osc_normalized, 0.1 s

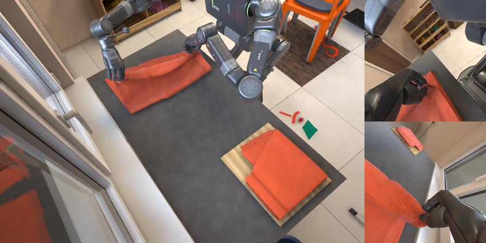R 672 -61 168, 22 2 -98, 11 99 4, 0, tips 17 40 125, 22 55 127, 5 49 126, -12 47 122, -28 49 109. L 266 -6 98, 0 0 -100, 4 100 0, 0, tips 15 -58 119, 22 -69 125, 3 -71 124, -13 -68 122, -28 -70 110. Base. Camera 847 743 1009, -25 -44 -86, -79 61 -8

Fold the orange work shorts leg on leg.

[0.000, -0.009, -0.005, 0.000, 0.000, 0.000, 1.00, 0.000, 0.000, 0.000, 0.000, 0.000, 0.000, 0.000, 0.000, 0.000, 0.000, 0.000, 0.000, 0.000, 0.000, 0.000, -0.001, -0.005, 0.000, 0.000, 0.000, 0.000, 1.00, 0.000, 0.000, 0.000, 0.000, 0.000, 0.000, 0.000, 0.000, 0.000, 0.000, 0.000, 0.000, 0.000, 0.000, 0.000, 0.000, 0.000, 0.000]
